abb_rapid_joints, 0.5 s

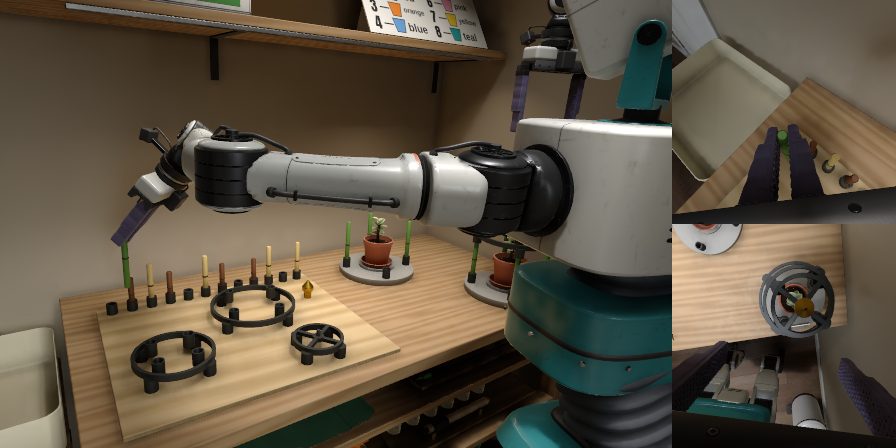R joints 140 26 -109 76 132 -106 48, 439 -160 431, 0 0 -100, 0 -100 0, 128. L joints 96 77 -95 73 -126 72 67, 508 730 191, 27 59 -76, 91 -42 0, 11. Torso joints 393. Base. Camera -413 571 483, 92 -28 -28, -28 -96 5
T_ROB_R: MoveAbsJ [140.4,26.1,-109.4,75.6,132.1,-106.2,47.7], vmax, fine, tool0;
T_ROB_R: g_MoveTo 128.0;
T_ROB_L: MoveAbsJ [95.6,76.9,-95.1,73.3,-125.7,72.5,67.4], vmax, fine, tool0;
T_ROB_L: g_MoveTo 10.6;
Set_torso [392.7];
Set_base [0.0,0.0,0.0];

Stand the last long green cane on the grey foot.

T_ROB_L: MoveAbsJ [99.8,76.9,-96.3,96.5,-127.4,88.0,83.1], vmax, fine, tool0;
T_ROB_L: g_MoveTo 0.0;
